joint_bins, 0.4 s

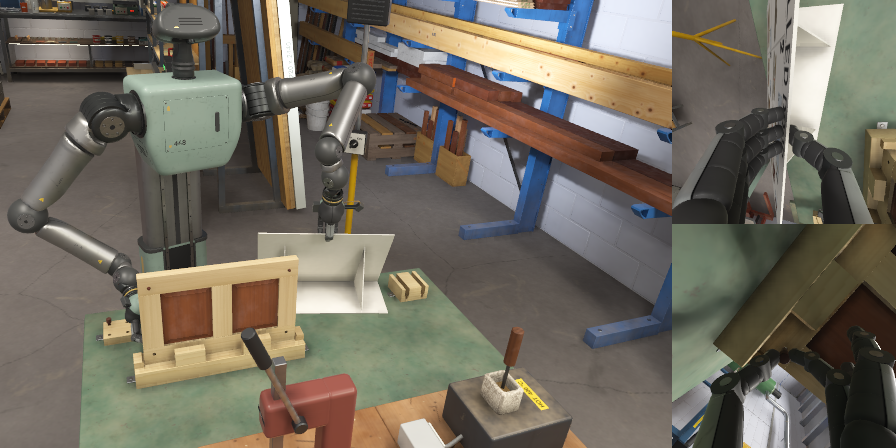R joints -13 44 -66 102 70 -6 -10, 401 -270 81, 97 -7 -21, 20 68 71, 8, tips 0 -13 145, 23 78 146, 0 12 146, -23 76 145. L joints 117 35 -135 111 -71 21 -56, 427 280 259, -26 17 -95, 80 -51 -31, 0, tips 0 8 145, 23 -8 146, 0 -7 146, -23 -7 146. Torso joints 933. Base. Camera 1597 -648 1033, -70 57 -44, 60 79 7

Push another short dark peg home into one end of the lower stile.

131 129 130 126 124 126 131 0 128 128 128 128 128 128 128 128 128 128 128 128 128 128 128 128 128 128 128 0 128 128 128 128 128 128 128 128 128 128 128 128 128 128 128 128
